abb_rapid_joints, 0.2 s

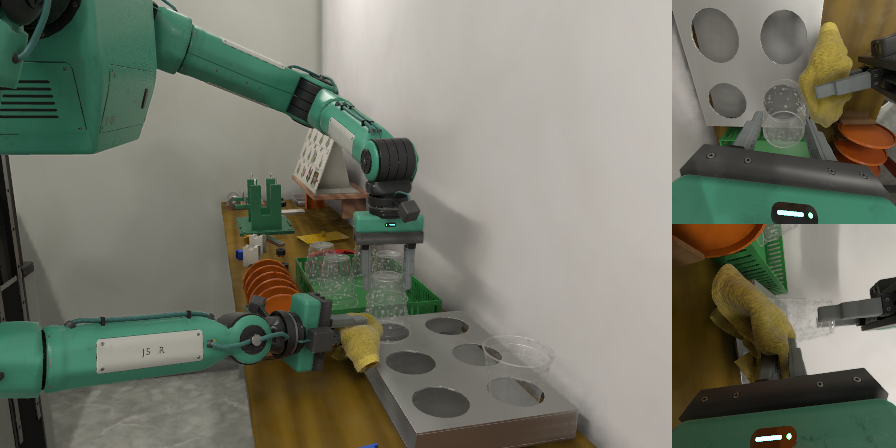R joints -17 5 -27 99 -21 -1 107, 472 -7 80, 87 46 -17, 15 8 99, 11. L joints 69 22 -97 95 68 -77 165, 528 37 141, 1 0 -100, -100 3 -1, 58. Torso joints 817. Base. Camera 347 -817 452, 11 97 -23, 99 -11 0
T_ROB_R: MoveAbsJ [-17.4,4.5,-27.2,99.0,-21.3,-1.0,106.9], vmax, fine, tool0;
T_ROB_R: g_MoveTo 11.5;
T_ROB_L: MoveAbsJ [68.7,22.1,-97.0,95.1,67.8,-77.2,164.9], vmax, fine, tool0;
T_ROB_L: g_MoveTo 58.5;
Set_torso [817.3];
Set_base [0.0,0.0,0.0];

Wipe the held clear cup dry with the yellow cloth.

T_ROB_R: MoveAbsJ [-18.2,2.8,-27.5,99.3,-21.9,-1.8,105.9], vmax, fine, tool0;
T_ROB_R: g_MoveTo 7.8;
T_ROB_L: MoveAbsJ [68.5,21.9,-97.1,94.7,67.9,-76.9,164.8], vmax, fine, tool0;
T_ROB_L: g_MoveTo 56.2;
Set_base [0.1,0.0,0.0];
